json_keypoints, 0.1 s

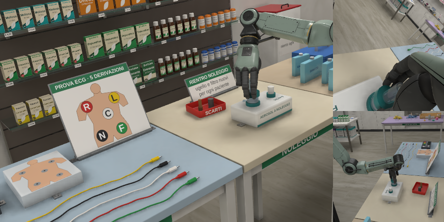R 510 221 972, 0 0 -100, -51 86 0, 44, tips 19 25 149, 31 88 150, 8 89 150, -14 49 79. Base. Camera -395 1202 1452, 77 -51 -37, -59 -80 -12
{"arm": {"points": [509.2, 221.0, 1092.0, 526.1, 193.5, 972.0, 493.0, 248.8, 972.0], "thumb": [19.2, 24.8, 148.7], "index": [30.9, 88.1, 150.1], "middle": [8.4, 88.6, 150.3], "ring": [-13.6, 48.6, 79.2]}, "base": [0.0, 0.0, 0.000]}

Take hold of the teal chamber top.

{"arm": {"points": [509.1, 221.4, 1092.0, 517.7, 199.5, 972.1, 501.4, 243.4, 972.0], "thumb": [22.2, 58.9, 138.7], "index": [28.9, 68.1, 146.1], "middle": [7.4, 70.6, 144.3], "ring": [-13.6, 48.6, 75.2]}, "base": [-0.1, 0.0, 0.000]}
